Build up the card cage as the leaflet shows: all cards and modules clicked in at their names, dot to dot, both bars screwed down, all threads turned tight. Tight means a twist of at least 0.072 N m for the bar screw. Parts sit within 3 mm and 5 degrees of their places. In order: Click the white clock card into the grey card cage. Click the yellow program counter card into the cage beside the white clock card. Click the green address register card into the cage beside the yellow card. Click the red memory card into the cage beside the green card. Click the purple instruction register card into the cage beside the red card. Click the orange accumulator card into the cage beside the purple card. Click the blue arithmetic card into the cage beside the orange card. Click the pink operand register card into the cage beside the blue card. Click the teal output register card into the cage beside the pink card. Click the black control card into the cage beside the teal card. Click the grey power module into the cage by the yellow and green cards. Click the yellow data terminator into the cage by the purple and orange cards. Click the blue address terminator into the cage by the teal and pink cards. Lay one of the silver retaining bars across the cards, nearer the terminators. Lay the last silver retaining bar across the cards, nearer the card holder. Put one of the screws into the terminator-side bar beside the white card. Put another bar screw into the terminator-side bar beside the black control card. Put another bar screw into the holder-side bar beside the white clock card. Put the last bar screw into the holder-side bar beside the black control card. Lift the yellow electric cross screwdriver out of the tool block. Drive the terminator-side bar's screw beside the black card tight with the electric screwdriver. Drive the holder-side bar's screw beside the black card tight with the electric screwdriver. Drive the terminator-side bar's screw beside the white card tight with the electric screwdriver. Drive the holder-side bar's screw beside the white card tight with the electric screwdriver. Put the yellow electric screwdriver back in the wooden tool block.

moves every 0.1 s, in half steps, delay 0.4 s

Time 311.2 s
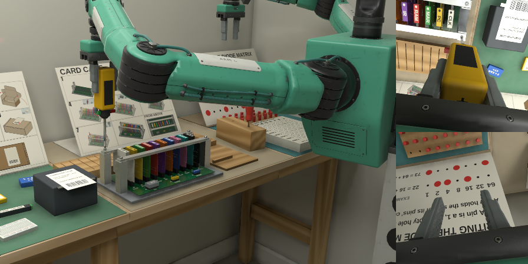C517 R534552735500600500426500432050e623515713 L442572566500600498424499435042e478542485

hold
hold
L501510498
hold
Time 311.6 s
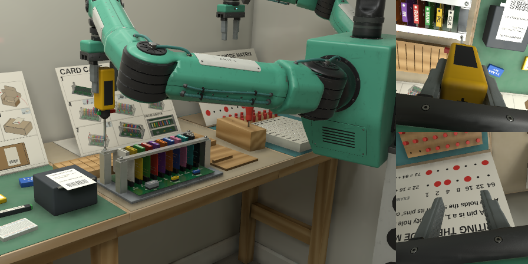C517 R534552735500600500426500432050e623515713 L442572566500600498423499436042e478542485

L503510499501502498500
hold
hold
hold
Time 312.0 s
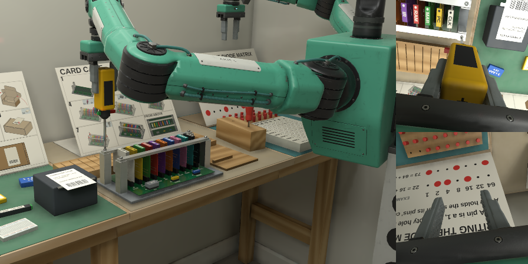C517 R534552735500600500426500432050e623515713 L442572566500600498423499436042e477542485

L503510499501502498500
hold
hold
L501510498
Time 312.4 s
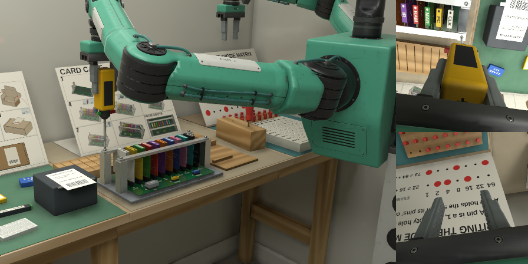C517 R534552735500600500426500432050e623515713 L442572566500600498423499436042e477542485

hold
L503510499501502498500
hold
L502510501
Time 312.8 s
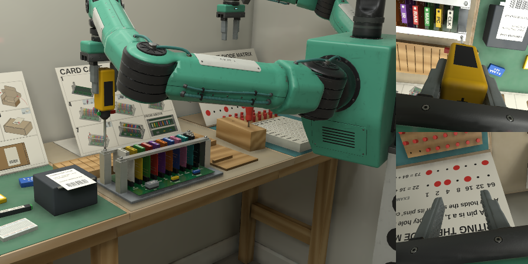C517 R534552735500600500426500432050e623515713 L442572566499600498422499437042e478542484

hold
hold
L503510499503502499500
L502510501
